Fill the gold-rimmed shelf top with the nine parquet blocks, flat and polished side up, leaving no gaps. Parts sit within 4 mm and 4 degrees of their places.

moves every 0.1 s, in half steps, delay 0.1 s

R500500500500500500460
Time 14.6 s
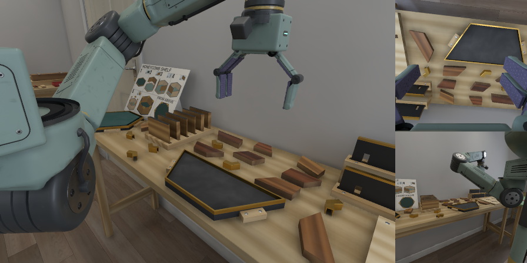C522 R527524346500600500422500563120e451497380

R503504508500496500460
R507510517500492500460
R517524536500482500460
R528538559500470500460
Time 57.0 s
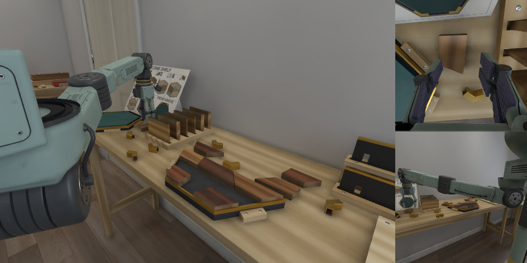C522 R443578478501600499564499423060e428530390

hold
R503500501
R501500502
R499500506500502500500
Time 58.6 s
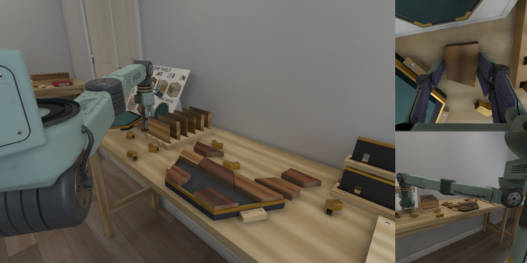C522 R442586482500600500558500419052e437534392

hold
hold
R500496500500500500495
R500486500
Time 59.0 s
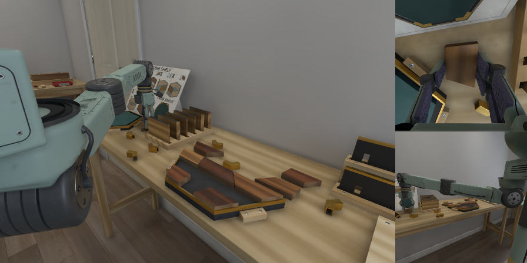C522 R442586482500600500558500419049e437534392

R502472499
R500458500
R498454497500496500500
R490460490500492500500
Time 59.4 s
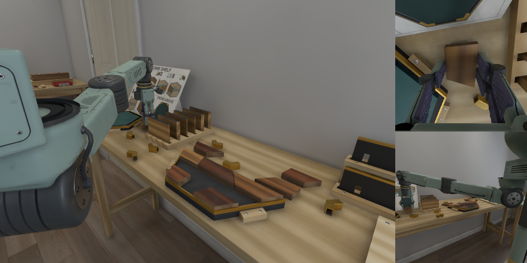C522 R442580482500600500558500419049e441531392

R480468482500486500500
R475474474499484498500
R471482461499474498500
R461490447500464500500
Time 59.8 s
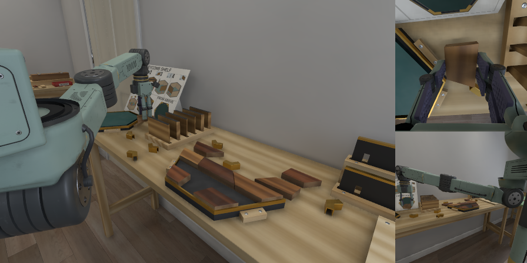C522 R439573479500600501565501424049e429528390

R451496432499456498500
R455496409498446497500e372486432
R464498389499438498500e376468417
R487500374497430499500e393464410
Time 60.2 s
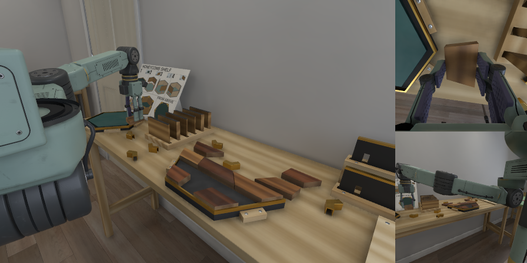C522 R430572465500600501585501448049e403526379

R517504365496426498500
R546502368496424498500
R565500369496422498500
R578500377496422498500e474484462
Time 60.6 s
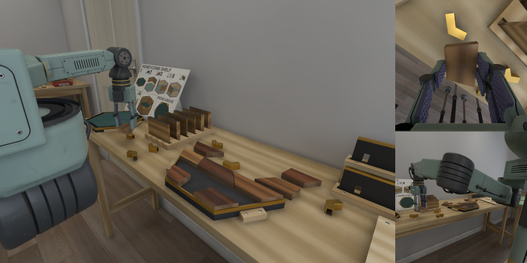C522 R432572438499600502600501498049e384520361

R586500381496422498500e485484474
R591500385498426497500
R592500389499438498500e507476496
R599500389497452499500e513496515
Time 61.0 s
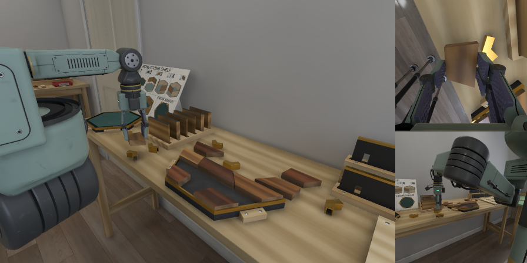C522 R449572413499600501587500550049e380514355

R600500394497468499500e524494528
R602500394498482497500e535500541
R603500396e546506553
R606502399e566496562
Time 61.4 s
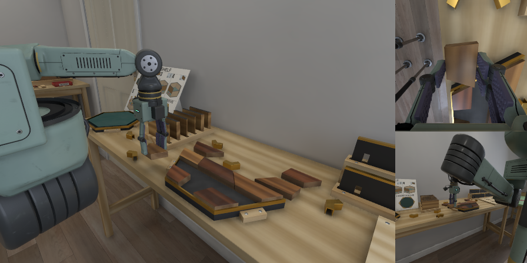C522 R469572390499600501571500571049e385512359

R608504403497500499500e582488568
R596506413e587506571
R583510427e585508561
R560510450e565498538
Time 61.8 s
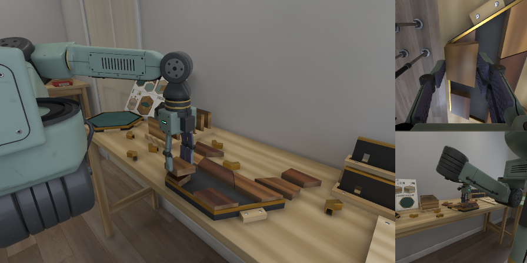C522 R490572370499600500570500571049e400511373

R539506469e542492520
R520502484e521498510
hold
hold
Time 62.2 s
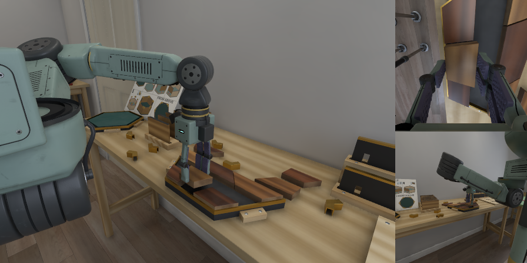C522 R499574362500600500570500571049e411510378

hold
R503504501
R503510501
R502516499
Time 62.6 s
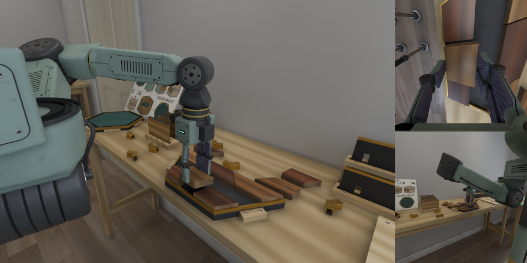C522 R500574362500600500570500571049e411511379

R499518498
R499520498
R499518498
R496514498
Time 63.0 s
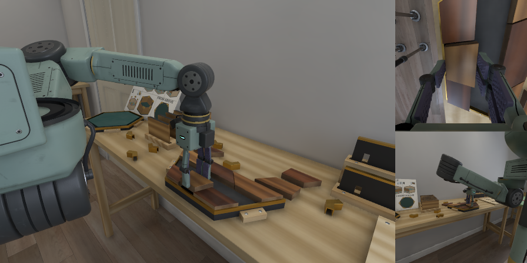C522 R500578362500600500570500571049e411512379

R494510495
R495506496
R497504499
R500502500
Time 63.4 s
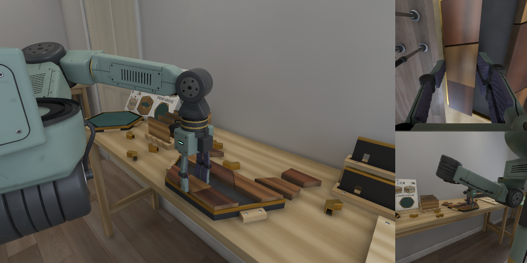C522 R499581361500600500570500571049e410513379

hold
hold
R500500500500500500511
hold
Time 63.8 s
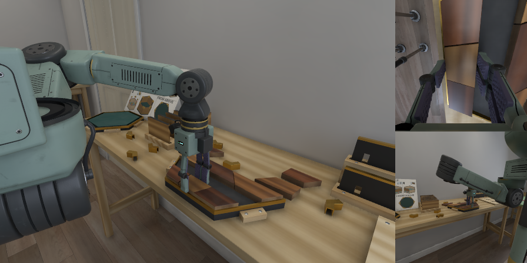C522 R499581361500600500570500571049e411513379

hold
hold
hold
hold
R500494500
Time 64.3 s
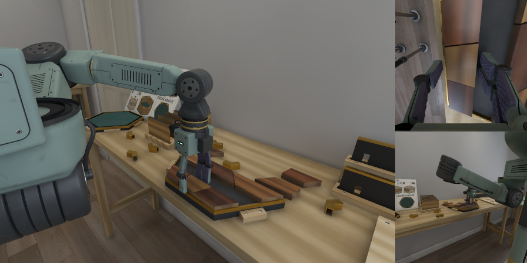C522 R499581361500600500570500571060e411513379

R500484500
R501474509
R504466527
R509470552
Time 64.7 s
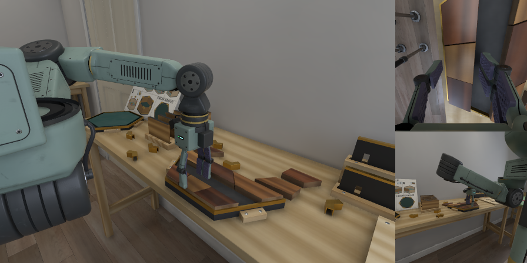C522 R499577363500600500570500571060e410511379

R516480581
R520492607500498500500e515518514
R522498625
R525502633
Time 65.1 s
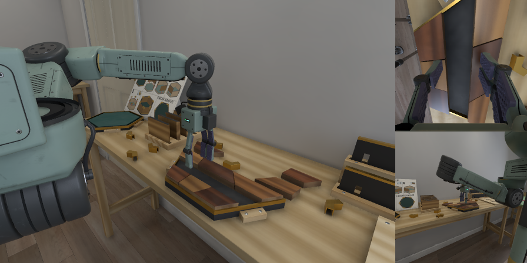C522 R502573381500600499570501572060e412513380

R526506637
R524512631502498499500
R520516619
R517518597504498499500
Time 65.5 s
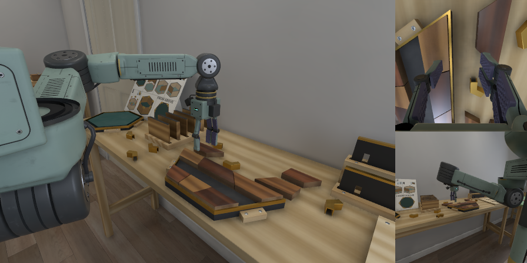C522 R507575409500600498569501572060e419517384

R513514566
R508510540
R504504517
hold
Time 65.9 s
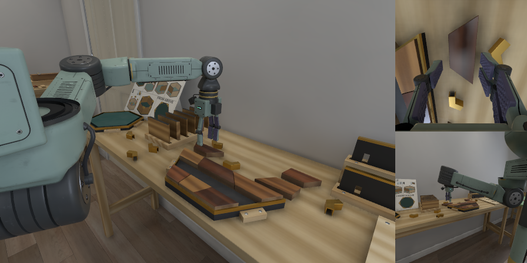C522 R510577422500600500569500573060e426520387

hold
R500500500
R498502501
R495502503
R495508506
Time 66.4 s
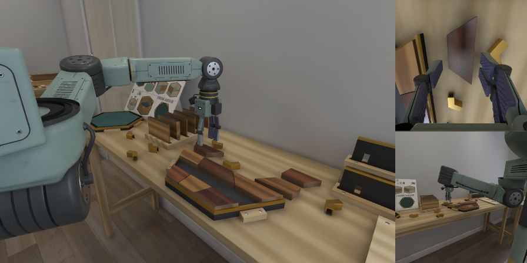C522 R510577422500600500569500573060e426520387

R495516506500502500500
R496524505
R497528502
R498526501
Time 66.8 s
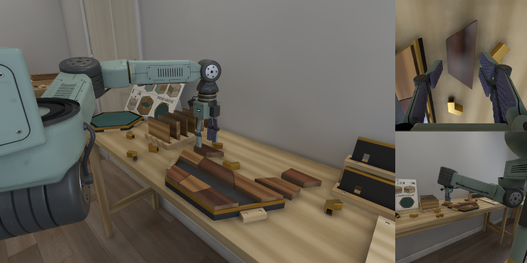C522 R509580423500600500569500572060e425521388

R498520501
R500510500500500500484
hold
hold
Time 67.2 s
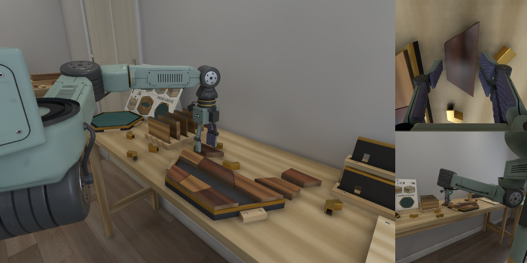C522 R508584423500600500569500572059e425523388

R500500500
hold
hold
R500494500e498506501
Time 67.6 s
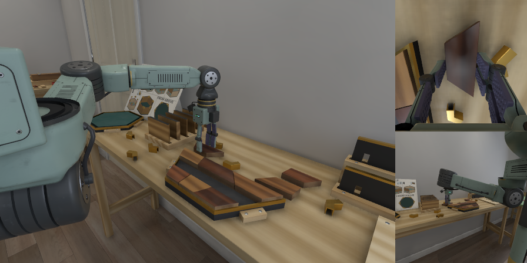C522 R508584423500600500569500572049e425523388

R500484500
R500472500
R499458498
R492450481
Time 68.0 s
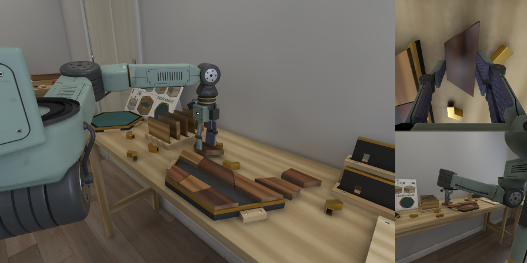C522 R508581423500600500569500572049e425523388

R483450454
R471466421
R461482396
R456498385498502501500
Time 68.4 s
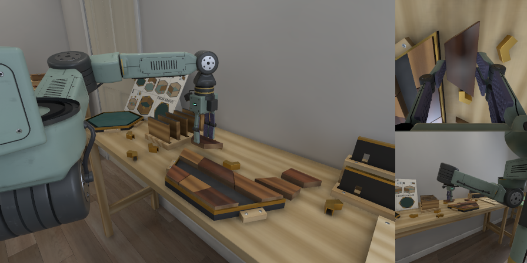C522 R505572414500600501569499572049e419517384

R454508379
R461510396496502501500e449502474
R471510421
R482508452
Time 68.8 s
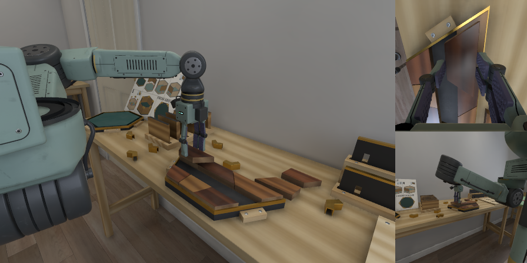C522 R496573390500600501570499571049e406514378

R493504478
hold
hold
hold
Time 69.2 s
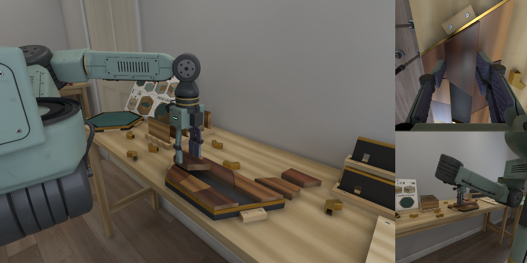C522 R494573384500600500570500571049e404514376

R500502500
R500506500499500498500
R502510499
R500512500
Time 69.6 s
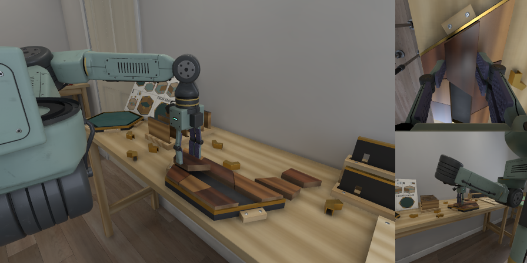C522 R494574384501600499570500571049e403515376

R500512500
R500514500
R500514500
R498512501
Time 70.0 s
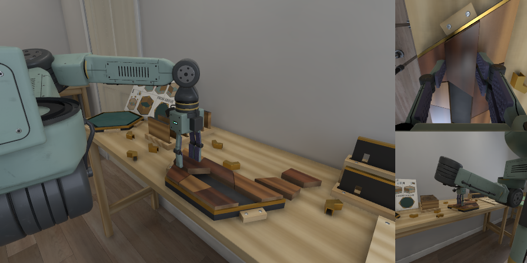C522 R494577384501600499570500571049e403516377

R498508501
R498506501
hold
hold
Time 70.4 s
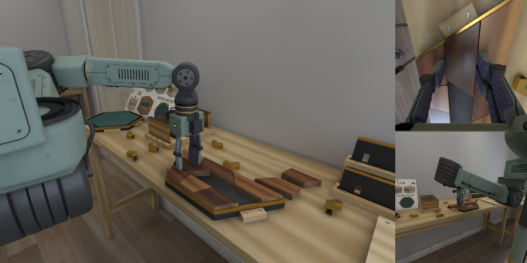C522 R494579384501600499570500571049e403517377

hold
R500500500500500500511
hold
hold
hold
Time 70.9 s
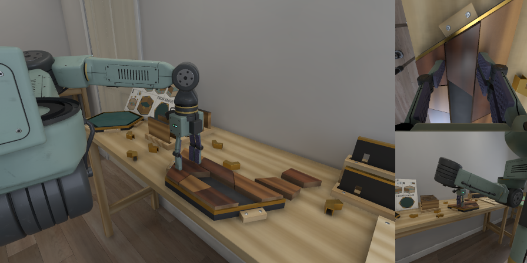C522 R493579384501600499571500571056e403517377

hold
hold
R500496500
R500488500
R507478500
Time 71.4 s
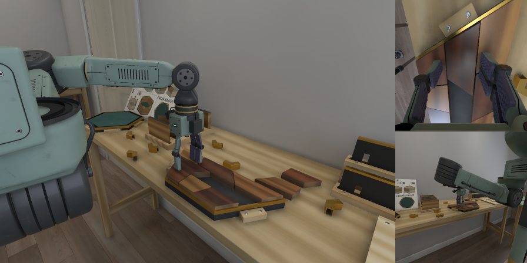C522 R494578384501600499570500571060e403517377

R519474499
R542476498
R568484497
R598494494500502500500
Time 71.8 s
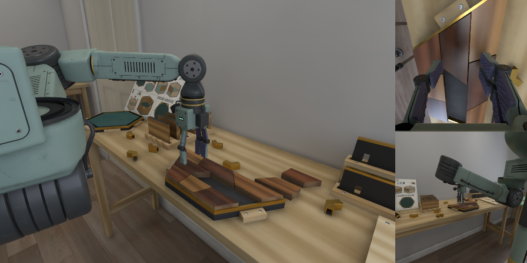C522 R500573384501600499571500571060e407514378

R618500492e615494541
R631500491502502499500e628498536
R635500493502502499500e636498526
R635498493502504499500e635500514
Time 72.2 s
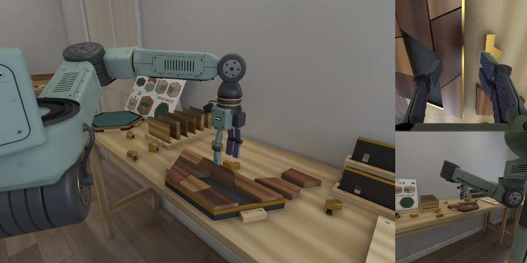C522 R525573382500600499572500570060e431512386

R637500492e636506504
R637502492502502499500e634510494
R637506492502502499500e632516485
R628512493
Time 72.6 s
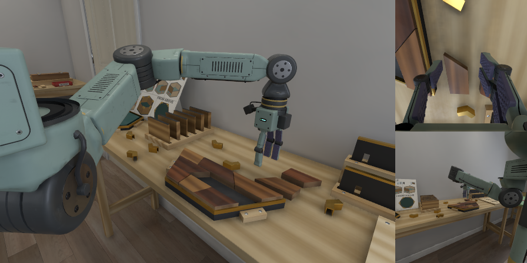C522 R554573381499600499573501568060e460513387

R610516495
R584516496502502496500
R555514496
R529510500
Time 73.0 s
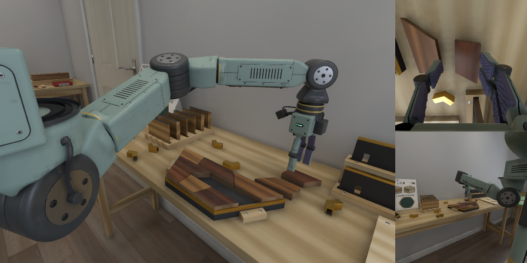C522 R575576379500600500574501568060e483517382

R511504502502500499500
hold
hold
hold
R499512503
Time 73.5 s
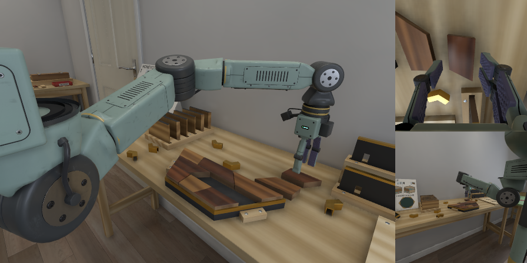C522 R577577379500600500574500567060e487518381

R499524503
R499532503
R500530500
R500524500
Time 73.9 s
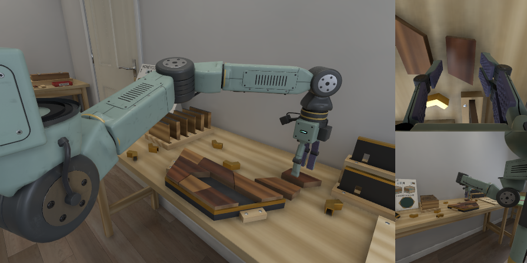C522 R577581379500600500574500567060e487520381

R500514500500500500484
hold
hold
hold
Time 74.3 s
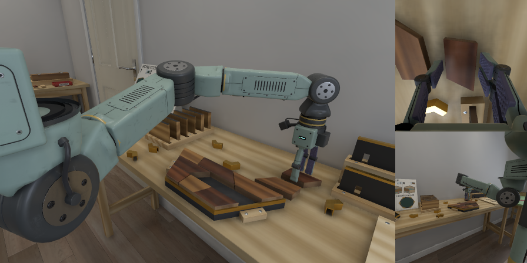C522 R577584380500600500574500568055e487522382

hold
hold
R500500500500500500494
R500490500
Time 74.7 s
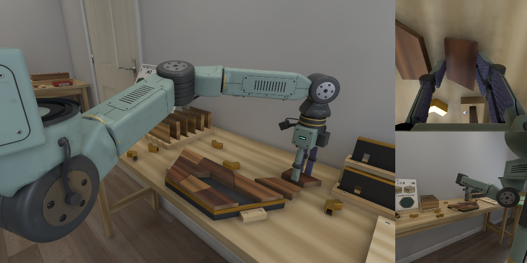C522 R577584379500600500574500568049e487522382

R500478500
R499462498
R495452496
R479450490
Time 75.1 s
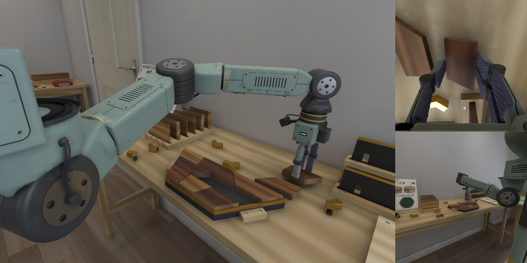C522 R577580379500600500574500568049e487520381

R457456479500498500500
R433470466
R415486456498498501500
R400496449
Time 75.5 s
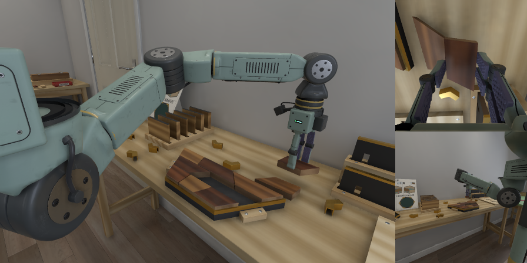C522 R569571375501600501573499568049e478513383

R390500444498496501500e406484515
R385502440
R389506443498496504500
R398510446
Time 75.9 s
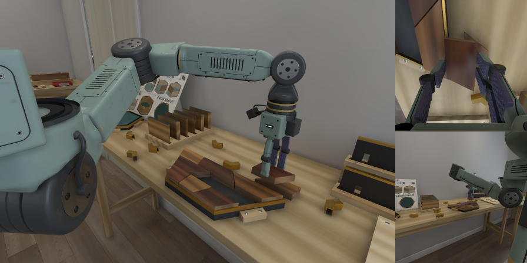C522 R547571364502600501572498570049e458509386

R410512452497498502500
R433510466
R455508477498498501500
R478504489e487506502
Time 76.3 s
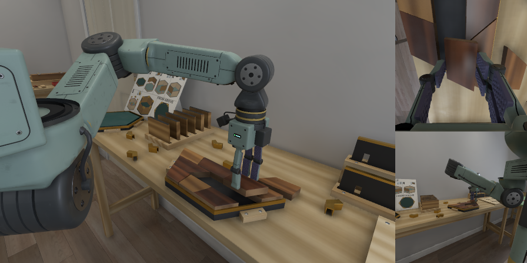C522 R528573354501600500571499571049e443506385

hold
R500500500
hold
hold
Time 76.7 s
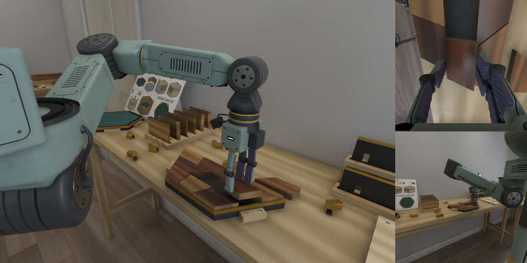C522 R525573353500600500570500571049e441507386

R500502500
R500506500
R500510500
R500512500
R500514500
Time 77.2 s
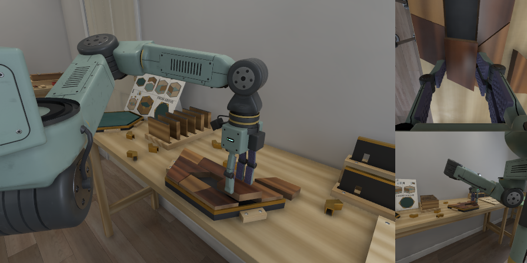C522 R525575353500600500570500571049e441508386

R500514500
R502514499
R502512499
R502510499
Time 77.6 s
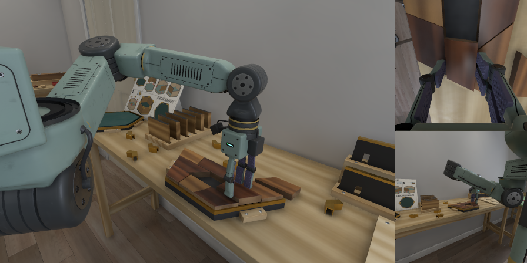C522 R525578353500600500570500571049e442509386

hold
hold
R500500500
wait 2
R500500500500500500511
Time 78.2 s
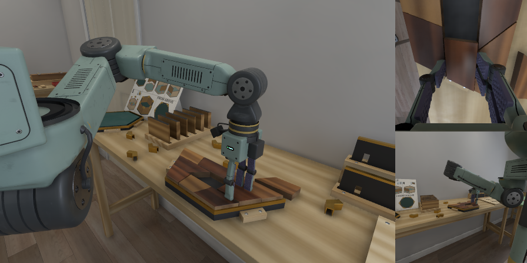C522 R526579353500600500570500571049e442509386

hold
hold
hold
R500496500
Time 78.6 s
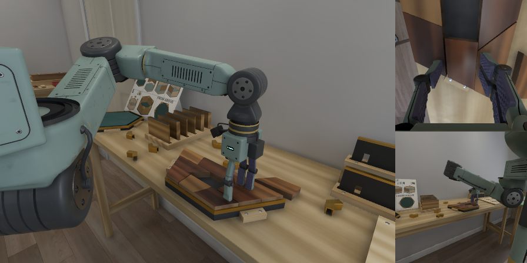C522 R526579353500600500570500571060e442509386

R500488500
R511480505
R532474515
R560478527500498500500
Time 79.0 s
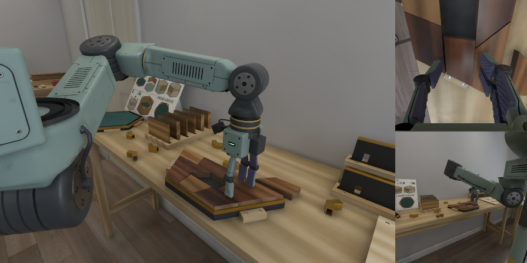C522 R527576353500600500570500571060e442508386

R586490541500496500500
R604504550500494500500
R611514553e595526501
R596516546502496499500
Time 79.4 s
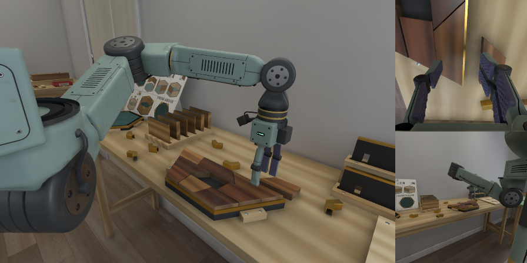C522 R546575362499600500568501573060e456508386

R571514534502496499500
R545508520
R518504509
hold
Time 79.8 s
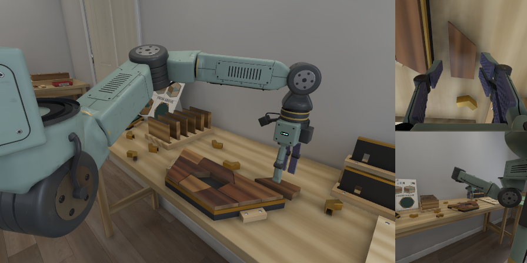C522 R559577368499600500567501574060e471513385

hold
hold
R500512500
R500524500
